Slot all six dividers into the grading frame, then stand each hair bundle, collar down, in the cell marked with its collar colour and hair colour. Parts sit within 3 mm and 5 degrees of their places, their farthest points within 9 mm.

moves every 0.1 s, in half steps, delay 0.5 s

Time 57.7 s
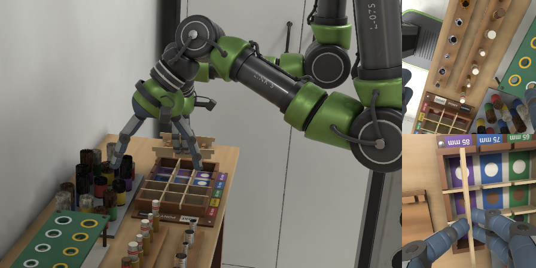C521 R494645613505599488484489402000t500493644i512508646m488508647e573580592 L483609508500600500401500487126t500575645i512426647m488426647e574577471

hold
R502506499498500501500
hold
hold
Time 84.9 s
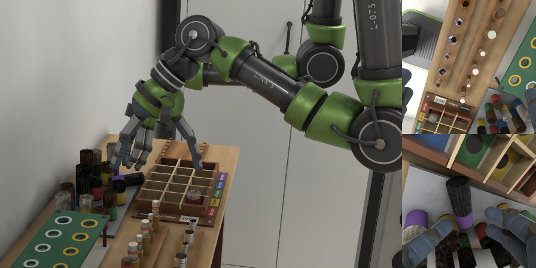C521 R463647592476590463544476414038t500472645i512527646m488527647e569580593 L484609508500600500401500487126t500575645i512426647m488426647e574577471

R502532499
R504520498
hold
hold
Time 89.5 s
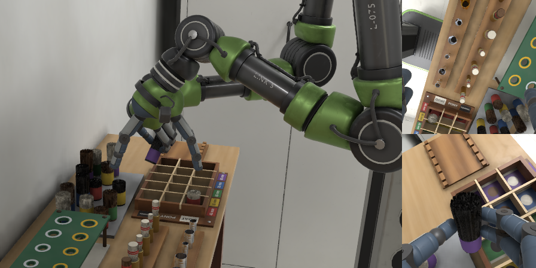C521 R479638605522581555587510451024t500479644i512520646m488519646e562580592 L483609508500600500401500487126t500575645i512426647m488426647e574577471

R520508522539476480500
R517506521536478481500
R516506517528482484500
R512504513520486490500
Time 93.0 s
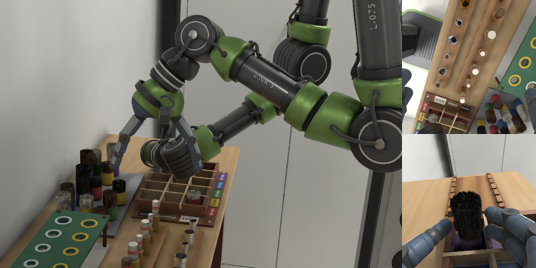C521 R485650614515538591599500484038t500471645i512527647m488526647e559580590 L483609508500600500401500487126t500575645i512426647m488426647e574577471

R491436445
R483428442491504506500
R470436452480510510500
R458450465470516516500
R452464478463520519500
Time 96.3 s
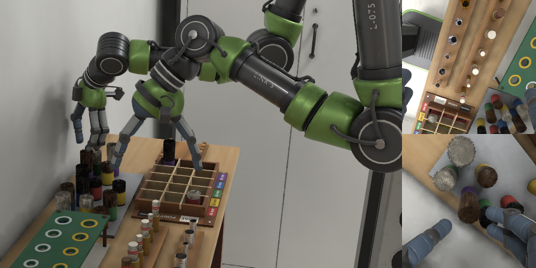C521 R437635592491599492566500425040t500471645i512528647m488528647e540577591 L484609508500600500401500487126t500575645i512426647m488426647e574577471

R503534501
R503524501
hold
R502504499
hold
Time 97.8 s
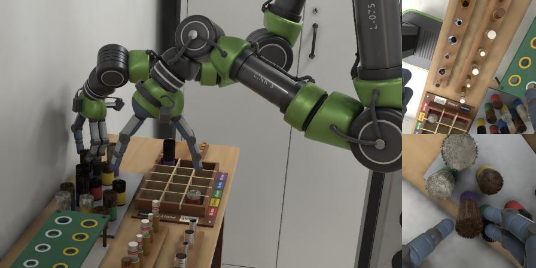C521 R437642592491599492566500425033t500475645i512525647m488525647e539577591 L483609508500600500401500487126t500575645i512426647m488426647e574577471

Rt500508497i500496498m500495498
Rt500513495i500494497m500494497
R503486501t500512496i500493498m500493497
R503462501i500492498m500492497
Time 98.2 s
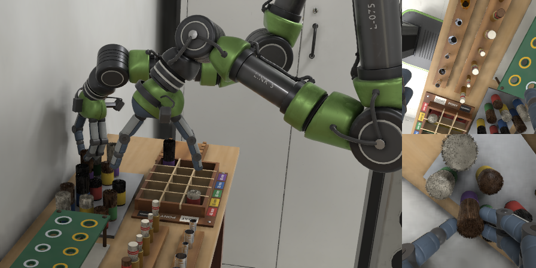C521 R437642592491599492566500425024t500479646i512520647m488520647e539577591 L483609508500600500401500487126t500575645i512426647m488426647e574577471

R505428502m500491497
R512396504t500509497i500491497
R535386512500502500500
R570398523
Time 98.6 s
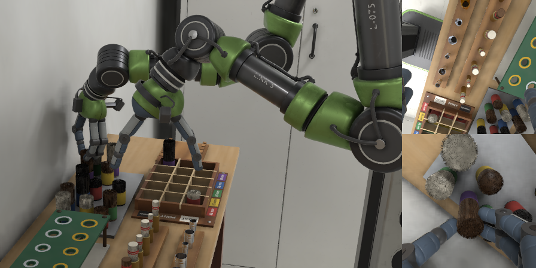C521 R437642592491599492566500425022t500481645i512519646m488519647e539577591 L483609508500600500401500487126t500575645i512426647m488426647e574577471

R606426537500504500500
R628452545500506500500
R639470550
R641478551499506498500
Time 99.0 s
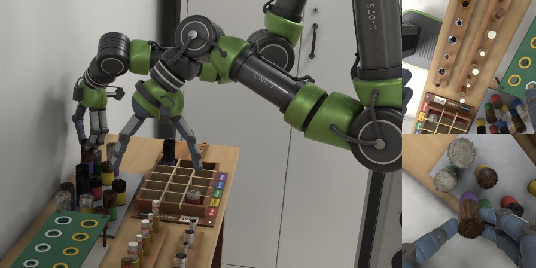C521 R438630593491599492566500425021t500481645i512519646m488519647e542577591 L483609508500600500401500487126t500575645i512426647m488426647e574577471

R639482551499506498500
R639484551499506498500
R639492551502506499500
R639506550502506499500
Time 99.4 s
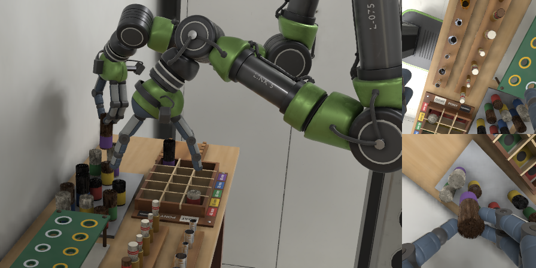C521 R454618599490599492564501423021t500481645i512519646m488519646e558580593 L483609508500600500401500487126t500575645i512426647m488426647e574577471

R621536544
R593576532500504500500
R559598519
R530598510
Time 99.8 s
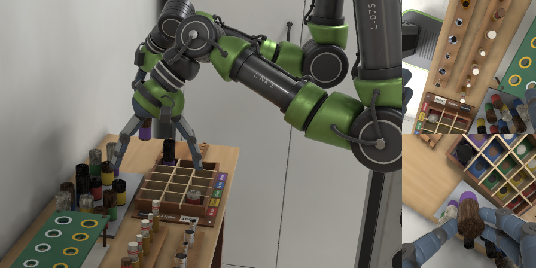C521 R473616606490599492562500422021t500481645i512519646m488519646e574580593 L484609508500600500401500487126t500575645i512426647m488426647e574577471

R512572504
R504542500
R502518499
hold
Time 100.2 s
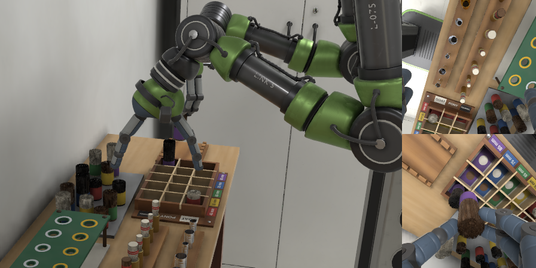C521 R495622614490599493560500420021t500481645i512519646m488519646e596575587 L484609508500600500401500487126t500575645i512426647m488426647e574577471

hold
hold
R500516500
R500534500
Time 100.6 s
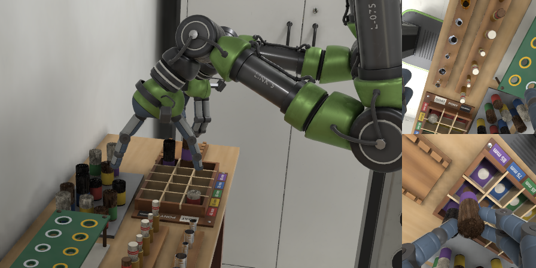C521 R497633615490599492559500420021t500481645i512519646m488519646e597575586 L484609508500600500401500487126t500575645i512426647m488426647e574577471

R500542500
R502538499
R502528499
R502520499
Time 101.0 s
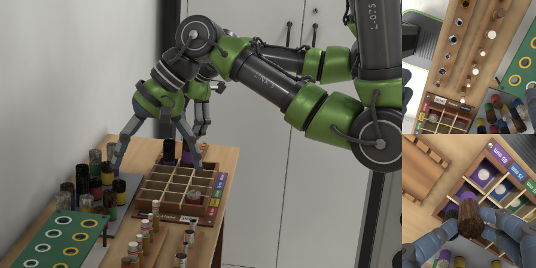C521 R497634615490599493559500420021t500481645i512519646m488519646e598575586 L484609508500600500401500487126t500575645i512426647m488426647e574577471

hold
hold
R502502499
hold
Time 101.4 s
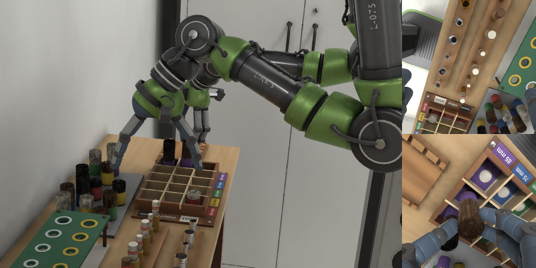C521 R497640615490599493560500420021t500481645i512519646m488519646e597575586 L484609508500600500401500487126t500575645i512426647m488426647e574577471

hold
Rt500507498i500493498m500493498
Rt500502499i500498499m500498499
Rt500499500i500501500m500501500
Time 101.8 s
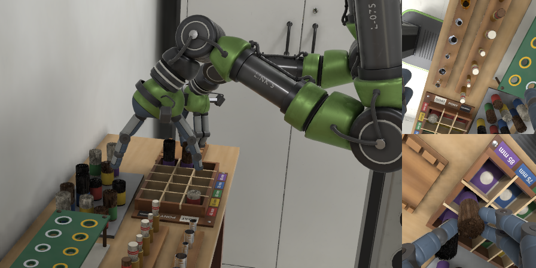C521 R497642615490599493559500420021t500481645i512519646m488519646e597575586 L484609508500600500401500487126t500575645i512426647m488426647e574577471

Rt500498500i500502500m500502500
Rt500497500i500503500m500503500
Rt500497500i500504500m500504500
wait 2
R500494500t500499500
R500476500t500499500m500501500
R495458498t500498500
R465454493501500497500i500501500
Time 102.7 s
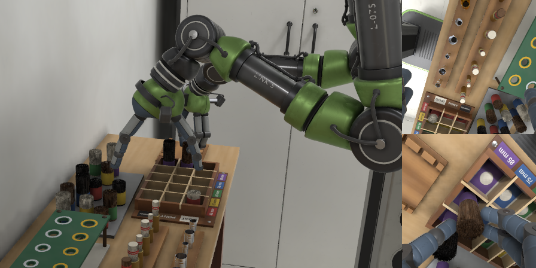C521 R497643615490599493559500420029t500477645i512522646m488522646e597575586 L484609508500600500401500487126t500575645i512426647m488426647e574577471

R429462484503500497500t500499501
R394478478506500493500
R375490475505500491500
R368496472507500491500
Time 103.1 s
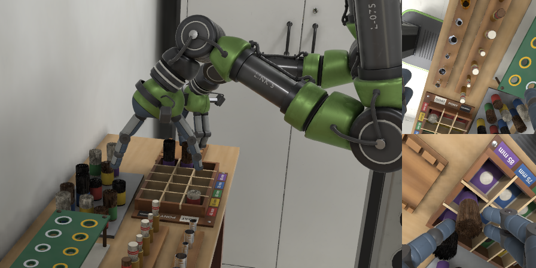C521 R497642615490599493559500420032t500475645i512524646m488524647e597575586 L484609508500600500401500487126t500575645i512426647m488426647e574577471

R368498472505500491500
R370498471505500491500
R377496472506500493500
R395496476506500493500
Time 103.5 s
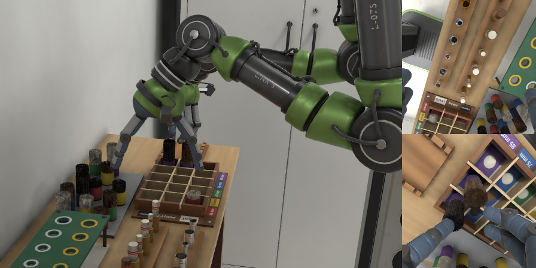C521 R488635613491599494559500420034t500474646i512525646m488525647e589578590 L484609508500600500401500487126t500575645i512426647m488426647e574577471

R419496481
R451498490
hold
hold
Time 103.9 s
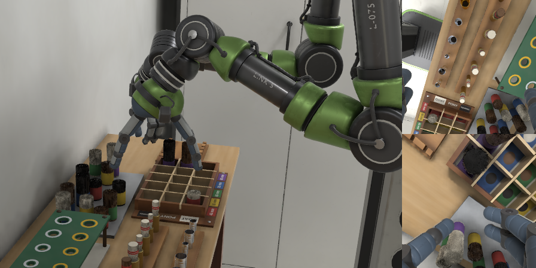C521 R467635609497600497559500420034t500474646i512525646m488525647e566580593 L483609508500600500401500487126t500575645i512426647m488426647e574577471

hold
hold
hold
R502512499
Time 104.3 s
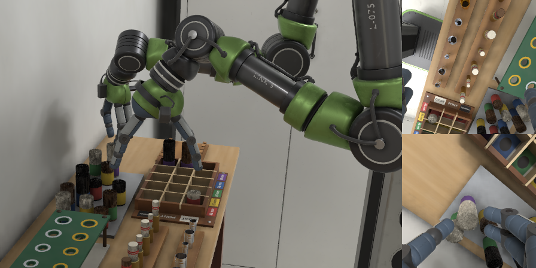C521 R452635605500600500559500420034t500474646i512525646m488525647e549579593 L483609508500600500401500487126t500575645i512426647m488426647e574577471

R502526499
R502536499
R502536499
hold
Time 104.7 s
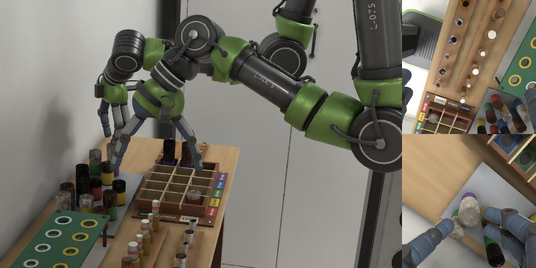C521 R451635605500600500559500420034t500474646i512525646m488525647e548579593 L484609508500600500401500487126t500575645i512426647m488426647e574577471

R503512501
hold
hold
R504500498
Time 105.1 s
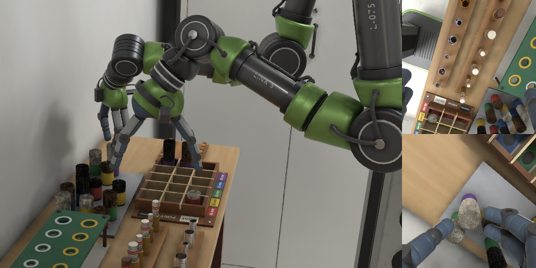C521 R451638605500600500559500420034t500474646i512525646m488525647e548579593 L483609508500600500401500487126t500575645i512426647m488426647e574577471

hold
Rt500506500i500495500m500495500
hold
Rt500506500i500495500m500495500
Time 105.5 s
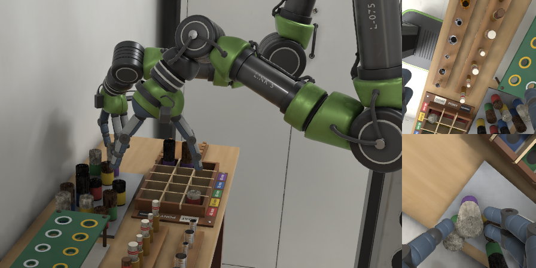C521 R451642605500600500559500420034t500474646i512525646m488525647e548579593 L483609508500600500401500487126t500575645i512426647m488426647e574577471

Rt500506500i500495500m500495500
Rt500501500i500495500m500499500
Rt500503498i500499499m500498499
Rt500508497i500496498m500495498
Rt500512496i500494498m500493498
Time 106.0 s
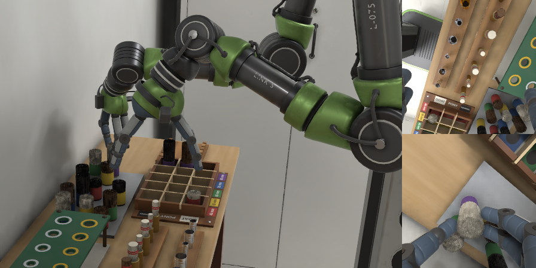C521 R451642605500600500559500420026t500479646i512521646m488521647e548579593 L483609508500600500401500487126t500575645i512426647m488426647e574577471

R500486500t500510497i500493498
R500466500m500492498
R507438501i500492498
R519412503
R546404507
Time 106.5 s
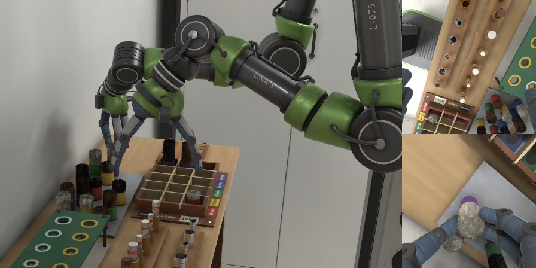C521 R451642605500600500559500420022t500481645i512520646m488520647e548579593 L483609508500600500401500487126t500575645i512426647m488426647e574577471

R578416512t500509496m500491497
R607436513t500510496i500492497
R625454516
R632464518
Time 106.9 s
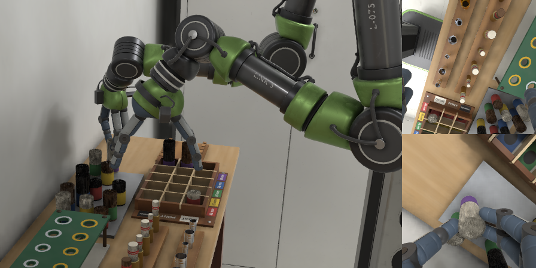C521 R451637605500600500559500420022t500482645i512520646m488520647e548579593 L483609508500600500401500487126t500575645i512426647m488426647e574577471

R635470519
R634472517
R633472515
R632484516
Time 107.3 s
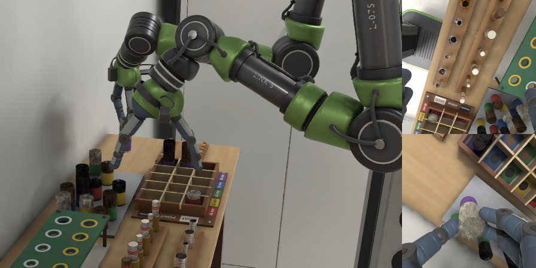C521 R463623607499600500559500420021t500482645i512520646m488520647e562580593 L483609508500600500401500487126t500575645i512426647m488426647e574577471

R630504517
R611536513
R582572510
R547590505
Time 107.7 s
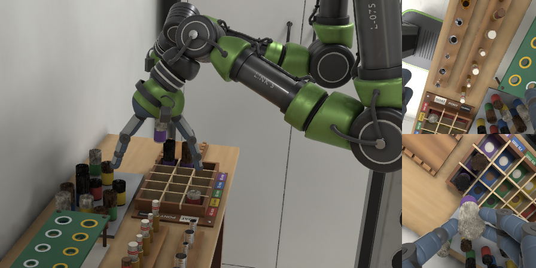C521 R482618609499600500559500420021t500482645i512520646m488520647e578580593 L484609508500600500401500487126t500575645i512426647m488426647e574577471

R522588502
R509566501
R503538501
hold
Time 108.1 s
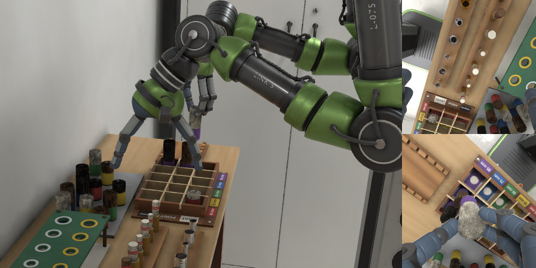C521 R505619612499600500560500420021t500482645i512520646m488520647e602573589 L484609508500600500401500487126t500575645i512426647m488426647e574577471

R502504499
hold
hold
R502518499
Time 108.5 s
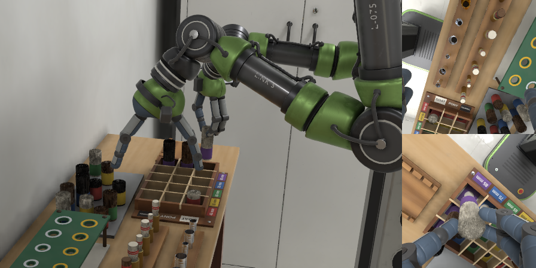C521 R509633613500600500559500420021t500482645i512520646m488520647e605572589 L484609508500600500401500487126t500575645i512426647m488426647e574577471

R502534499
R502544499
R500538500
R500530500
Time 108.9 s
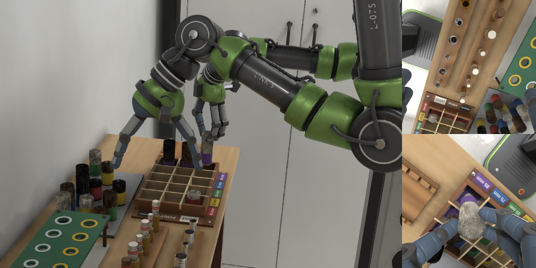C521 R509634613500600500559500420021t500482645i512520646m488520647e605572589 L484609508500600500401500487126t500575645i512426647m488426647e574577471

R500520500
hold
hold
Rt500509497i500491497m500490496
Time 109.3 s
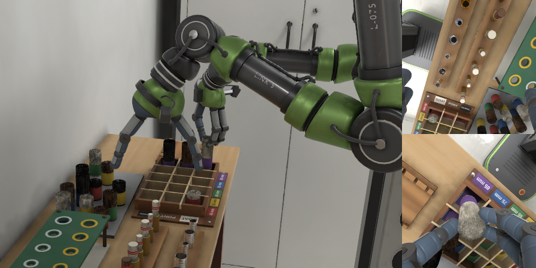C521 R509639613500600500559500420021t500482645i512520646m488520647e604572589 L484609508500600500401500487126t500575645i512426647m488426647e574577471

hold
hold
Rt500505499i500496499m500495499
Rt500501500i500500501m500500501
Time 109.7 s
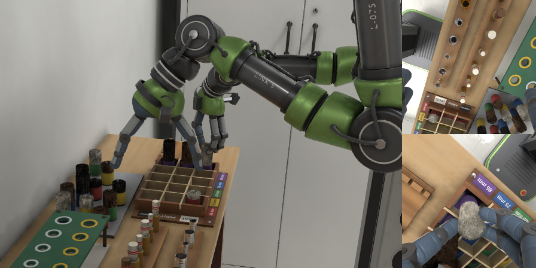C521 R509642613500600500559500420021t500482645i512520646m488520647e604572589 L484609508500600500401500487126t500575645i512426647m488426647e574577471

Rt500499500i500502500m500502500
R502502499t500498500i500503500m500503500
Rt500496500i500504500m500504500
hold
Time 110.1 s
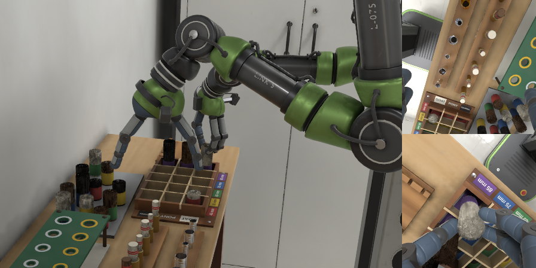C521 R509642613500600500559500420021t500481645i512519646m488519646e604572589 L484609508500600500401500487126t500575645i512426647m488426647e574577471

Rt500497500i500501500
hold
hold
Rt500499500i500501500
R500486500t500499500
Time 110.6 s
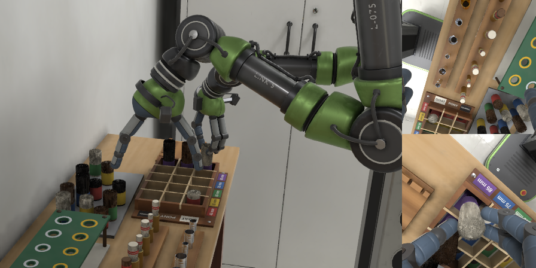C521 R509643613500600500559500420028t500478645i512523646m488523647e604572589 L484609508500600500401500487126t500575645i512426647m488426647e574577471

R500464500t500499500
R484452487t500499500
R452458466
R418474442
R397490427
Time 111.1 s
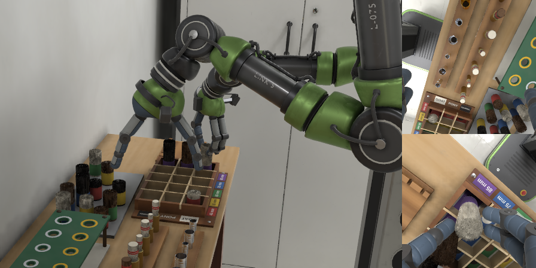C521 R509643613500600500559500420032t500475646i512524647m488525647e604572589 L484609508500600500401500487126t500575645i512426647m488426647e574577471

R386498421
R385502417
R384502415
R386502415
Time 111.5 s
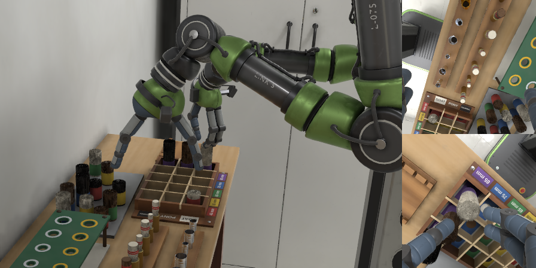C521 R505636610500600500559500420034t500474646i512525647m488525647e603573590 L484609508500600500401500487126t500575645i512426647m488426647e574577471

R386502417
R387502418
R385502419
R385502419
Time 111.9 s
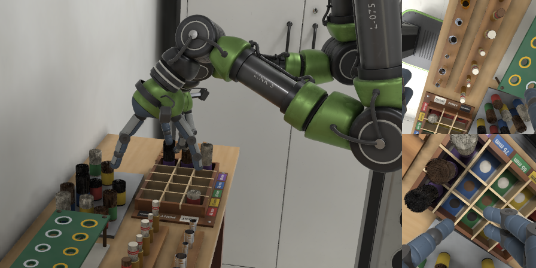C521 R487636598500600500559500420034t500474646i512525647m488525647e585578596 L483609508500600500401500487126t500575645i512426647m488426647e574577471

R385502419
R388502420
R399500426
R420500440
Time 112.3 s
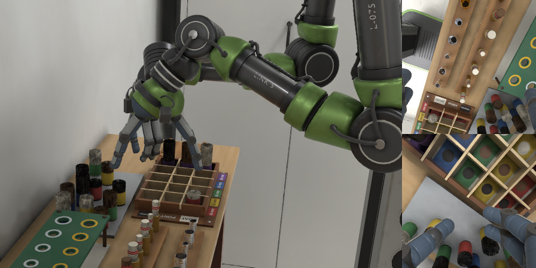C521 R466637582500600500559500420034t500474646i512525647m488525647e559580591 L483609508500600500401500487126t500575645i512426647m488426647e574577471

R444498458
hold
R490498491
hold
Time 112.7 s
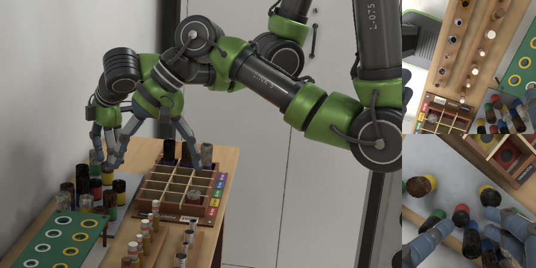C521 R449638571500600500559500420034t500474646i512525647m488525647e543577586 L483609508500600500401500487126t500575645i512426647m488426647e574577471

hold
hold
R501514502
R501526502
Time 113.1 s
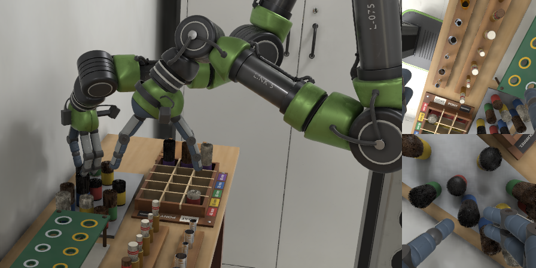C521 R440638564500600500559500420034t500474646i512525647m488525647e531573580 L483609508500600500401500487126t500575645i512426647m488426647e574577471

R501536502
R503534501
R503524501
hold
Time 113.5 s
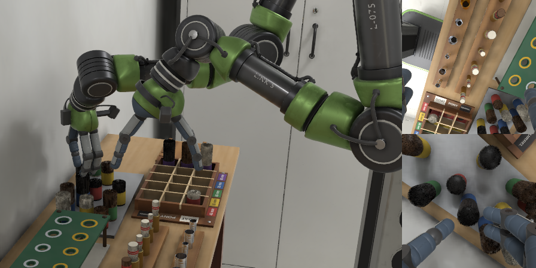C521 R440638564500600500559500420034t500474646i512525647m488525647e531573580 L484609508500600500401500487126t500575645i512426647m488426647e574577471

hold
hold
hold
Rt500505500i500495500m500495500
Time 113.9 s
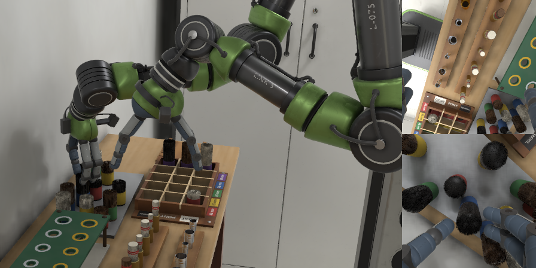C521 R439643564500600500559500420034t500474646i512525647m488525647e530572580 L483609508500600500401500487126t500575645i512426647m488426647e574577471

hold
Rt500505500i500495500m500495500
Rt500505500i500495500m500495500
Rt500501500i500495500m500495500
Rt500503499i500498499m500498499
Rt500508497i500496498m500496498
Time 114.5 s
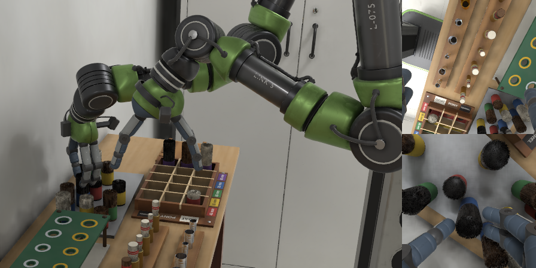C521 R439644564500600500559500420029t500476646i512523647m488523647e530572580 L483609508500600500401500487126t500575645i512426647m488426647e574577471

Rt500512495i500493497m500493497
R503488501m500492497
R502468499i500491497m500491497
R505440502
R512414508
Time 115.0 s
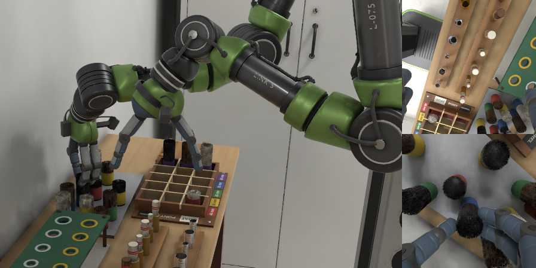C521 R439644564500600500559500420024t500478646i512519647m488519647e530572580 L483609508500600500401500487126t500575645i512426647m488426647e574577471

R530412527t500510497
R558434552
R579468574
R594496587
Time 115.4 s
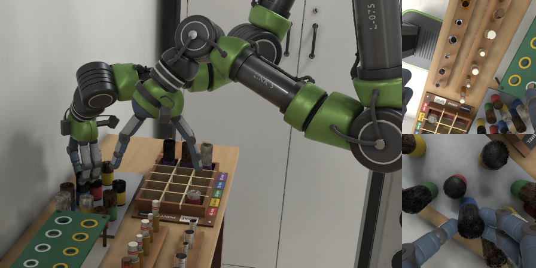C521 R439643564500600500559500420022t500481645i512519646m488519647e530572580 L483609508500600500401500487126t500575645i512426647m488426647e574577471

R599512589
R599520589
R599522589
R598522588
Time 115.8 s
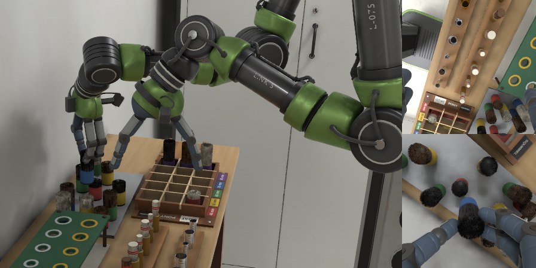C521 R445629569500600500559500420022t500481645i512519646m488519646e539576584 L483609508500600500401500487126t500575645i512426647m488426647e574577471

R596522588
R595522587
R585520578
R570516562
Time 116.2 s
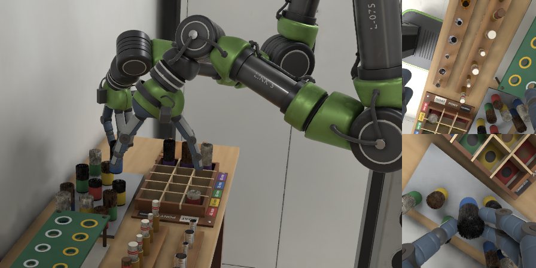C521 R458630581500600500560500420022t500481645i512519646m488519646e552579589 L484609508500600500401500487126t500575645i512426647m488426647e574577471

R550510543
R529504523
hold
hold
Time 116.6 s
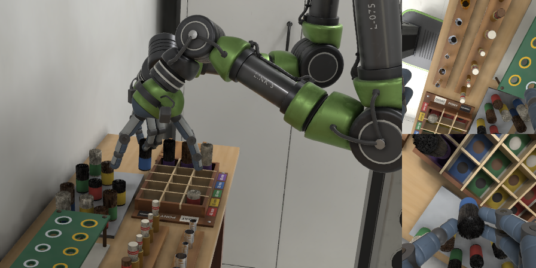C521 R473634596500600500560500420022t500481645i512519646m488519646e570580594 L483609508500600500401500487126t500575645i512426647m488426647e574577471

hold
R502518499
R501536497
R503544497
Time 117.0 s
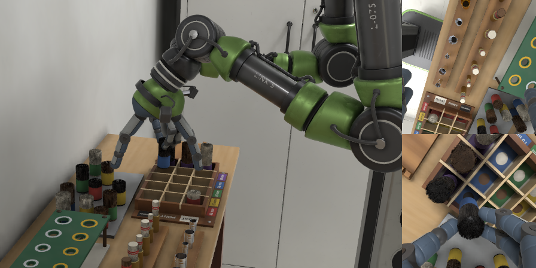C521 R483636604500600500559500420022t500481645i512519646m488519646e580579594 L484609508500600500401500487126t500575645i512426647m488426647e574577471

R501540497
R502528499
R502520499
hold
